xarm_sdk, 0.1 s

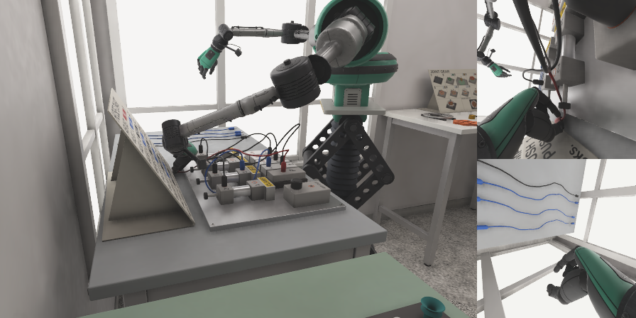R 591 -330 265, 31 -69 -65, 54 69 -48, 15, tips 15 26 124, 15 68 125, 6 44 74, -10 40 66, -21 39 59. L 510 306 15, 51 -31 -80, 33 93 -14, 1, tips 14 -34 124, 16 -58 125, 6 -44 68, -10 -41 61, -22 -41 55. Base. Camera 141 1215 365, 18 -93 -31, -98 -19 0
right.set_servo_cartesian([590.7, -330.0, 265.0, -143.6, 35.7, 165.7])
right.set_gripper_position(129)
right.move_thumb(15.1, 26.2, 124.5)
right.move_index(15.3, 67.6, 125.4)
right.move_middle(6.2, 43.8, 74.4)
right.move_ring(-9.8, 39.9, 65.8)
right.move_little(-21.2, 38.9, 59.2)
left.set_servo_cartesian([509.6, 306.3, 15.2, -170.1, 35.4, 166.1])
left.set_gripper_position(13)
left.move_thumb(14.1, -34.3, 123.8)
left.move_index(16.0, -57.6, 124.6)
left.move_middle(6.4, -43.7, 68.3)
left.move_ring(-9.7, -41.2, 60.8)
left.move_little(-21.8, -40.5, 55.0)
base.move(0.0, 0.0, 0.0)

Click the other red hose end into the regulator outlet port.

right.set_servo_cartesian([591.2, -329.7, 265.0, -143.6, 35.7, 165.7])
right.set_gripper_position(130)
right.move_thumb(14.7, 25.7, 124.1)
right.move_index(14.9, 67.4, 125.3)
right.move_middle(6.1, 43.9, 74.6)
right.move_ring(-9.9, 40.0, 65.8)
right.move_little(-20.9, 38.9, 59.2)
left.set_servo_cartesian([505.8, 305.5, 23.8, -170.0, 35.1, 165.9])
left.set_gripper_position(0)
left.move_thumb(16.2, -39.5, 122.6)
left.move_index(16.8, -52.5, 122.9)
left.move_middle(6.3, -43.6, 68.0)
left.move_ring(-9.8, -40.9, 60.8)
left.move_little(-21.5, -40.5, 54.9)
